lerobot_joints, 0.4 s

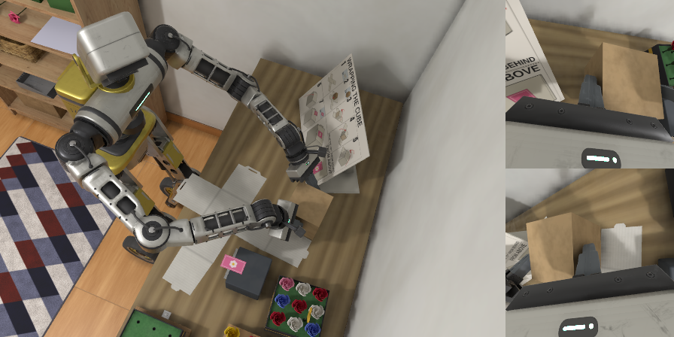R joints 79 22 -85 65 77 -50 42, 650 -62 126, 47 37 -80, 11 -93 -36, 0. L joints 54 16 -46 75 33 -64 31, 656 77 128, 65 -25 -72, -21 -97 14, 0. Torso joints 416. Base. Camera 662 -543 1290, -17 45 -88, 91 41 4
{"right_j1.pos": 78.7, "right_j2.pos": 22.4, "right_j3.pos": -84.8, "right_j4.pos": 64.8, "right_j5.pos": 77.2, "right_j6.pos": -50.0, "right_j7.pos": 42.1, "right_grip.pos": 0, "left_j1.pos": 54.0, "left_j2.pos": 16.1, "left_j3.pos": -46.1, "left_j4.pos": 74.9, "left_j5.pos": 32.9, "left_j6.pos": -64.3, "left_j7.pos": 30.6, "left_grip.pos": 0, "t1.pos": 415.7, "forward.pos": 0.0, "left.pos": 0.0, "turn_left.pos": 0.0}

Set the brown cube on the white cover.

{"right_j1.pos": 78.0, "right_j2.pos": 38.3, "right_j3.pos": -86.7, "right_j4.pos": 95.5, "right_j5.pos": 66.8, "right_j6.pos": -52.2, "right_j7.pos": 61.1, "right_grip.pos": 0, "left_j1.pos": 45.3, "left_j2.pos": 19.8, "left_j3.pos": -47.7, "left_j4.pos": 98.9, "left_j5.pos": 26.3, "left_j6.pos": -74.8, "left_j7.pos": 41.9, "left_grip.pos": 0, "t1.pos": 415.5, "forward.pos": 0.0, "left.pos": 0.0, "turn_left.pos": 0.0}
